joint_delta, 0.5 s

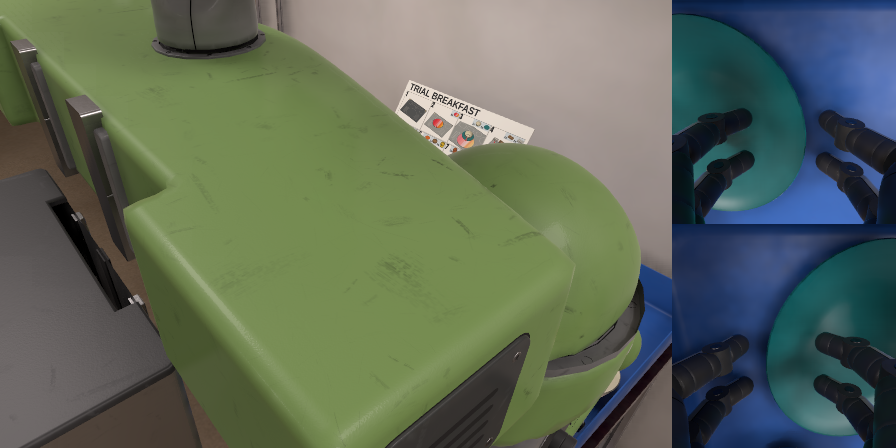R joints -5 -20 63 49 46 -112 -49, 472 -122 26, 0 17 -99, -1 99 17, 48, tips 18 -33 146, 18 31 146, -18 31 146, -18 -33 146. L joints -18 -5 34 72 149 120 69, 470 29 27, 1 -18 -98, -1 98 -18, 48, tips 19 33 147, 18 -31 146, -18 -31 147, -18 34 147. Torso joints 767. Base. Camera -108 -299 823, 50 62 -60, 78 -63 0

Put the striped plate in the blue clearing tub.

R500454637502580362594502t500500501i500501501m500502500r500500500 L510459653519357725365501i500499500m500498500r500500500 B500500500
